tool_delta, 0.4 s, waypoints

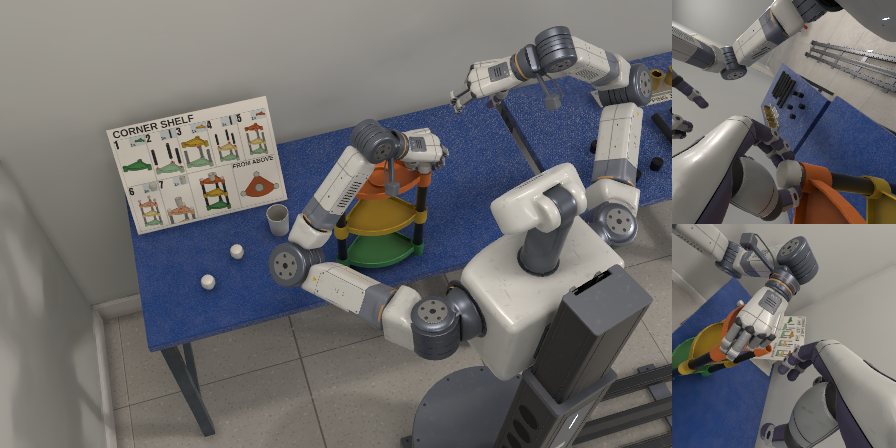R 262 1155 1143, -18 93 31, -97 -13 -19, 60, tips 15 9 124, 24 84 125, 7 84 125, -10 40 66, -21 39 59. L 159 1281 1082, 9 91 40, -98 15 -12, 27, tips 15 -24 124, 24 -66 125, 6 -68 125, -10 -43 56, -22 -42 51. Base. Camera 1632, -3 81 58, 100 3 0

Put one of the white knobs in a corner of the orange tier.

R500500500500500500501t500500500i500500500m500500500r500500500l500500500 L502501505500500500485t501485496i499508498m500506498r500500500l500500500
